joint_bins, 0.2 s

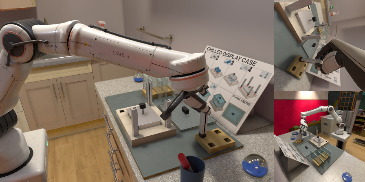R joints 34 34 71 -98 -88 52, 748 -229 1062, 67 -1 -74, 2 100 0, 13, tips 22 49 176, 33 84 178, 9 83 177, -14 57 90, -30 56 81. Torso joints 483. Base. Camera 333 -742 1430, 29 86 -42, 94 -35 -6

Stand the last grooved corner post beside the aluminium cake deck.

127 122 123 129 121 141 0 128 128 128 129 127 128 128 128 128 128 128 126 128 128 127 128 128 128 128
